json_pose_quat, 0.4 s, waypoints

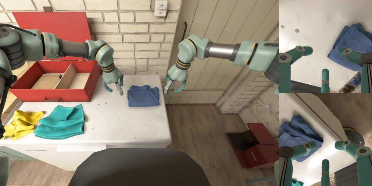R 552 -168 134, 0 14 -99, -97 -25 -3, 45, tips 0 -31 147, 27 15 147, -27 15 146. L 567 122 116, 7 -13 -99, 89 -43 12, 61, tips 0 38 146, 33 -20 146, -33 -19 146. Base. Head 0 48. Camera 106 0 602, 66 0 -75, 0 -100 0
{"right": {"position": [0.552, -0.168, 0.134], "rotation": [0.054, -0.790, 0.609, 0.044], "gripper": 0.045, "thumb": [0.000, -0.031, 0.147], "index": [0.027, 0.015, 0.147], "middle": [-0.027, 0.015, 0.146]}, "left": {"position": [0.567, 0.122, 0.116], "rotation": [0.072, 0.847, 0.527, -0.006], "gripper": 0.061, "thumb": [0.000, 0.038, 0.146], "index": [0.033, -0.020, 0.146], "middle": [-0.033, -0.019, 0.146]}, "base": [0.000, 0.000, 0.000], "head": [0.001, 0.839]}

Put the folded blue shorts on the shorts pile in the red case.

{"right": {"index": [0.027, 0.015, 0.146]}, "left": {"position": [0.552, 0.133, 0.109], "rotation": [0.059, 0.864, 0.499, -0.034], "index": [0.034, -0.020, 0.146]}}
